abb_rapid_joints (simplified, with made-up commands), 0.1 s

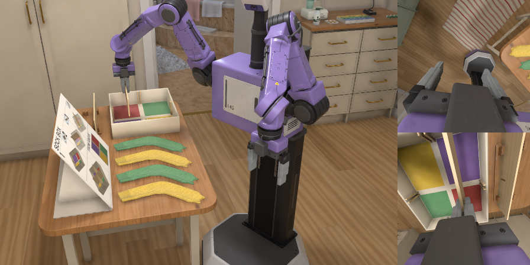R joints 159 8 -68 114 38 -61 -121, 243 -591 156, 1 0 -100, 84 -54 1, 9. L joints 170 -19 -24 117 45 -75 -13, 412 325 220, 0 0 -100, 0 -100 0, 94. Torso joints 650. Base. Camera 1264 917 917, -61 -63 -48, -71 71 -1
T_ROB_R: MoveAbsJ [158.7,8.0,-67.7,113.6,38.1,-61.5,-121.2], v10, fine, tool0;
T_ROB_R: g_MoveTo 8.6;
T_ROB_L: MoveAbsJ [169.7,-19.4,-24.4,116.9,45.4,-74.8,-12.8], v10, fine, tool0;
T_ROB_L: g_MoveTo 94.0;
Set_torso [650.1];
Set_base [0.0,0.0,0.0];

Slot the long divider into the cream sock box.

T_ROB_R: MoveAbsJ [157.1,2.2,-73.8,124.5,44.1,-58.7,-133.3], v500, fine, tool0;
T_ROB_R: g_MoveTo 0.0;
T_ROB_L: MoveAbsJ [169.6,-19.3,-24.4,117.0,45.4,-74.7,-12.9], v10, fine, tool0;
